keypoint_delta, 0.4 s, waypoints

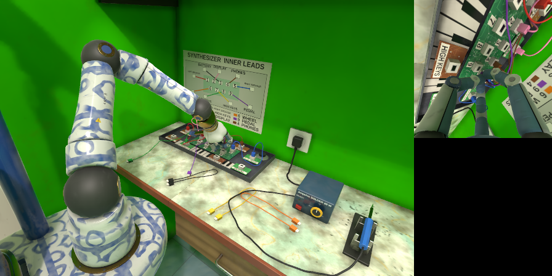R 80 485 846, 37 80 47, 51 -60 62, 2, tips 0 -3 142, 12 1 145, -12 1 145. Base. Camera 1427, 1 47 88, 100 -3 0

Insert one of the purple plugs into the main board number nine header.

R500515506503499496499505491t500505497i480494488m520493488 B500500500
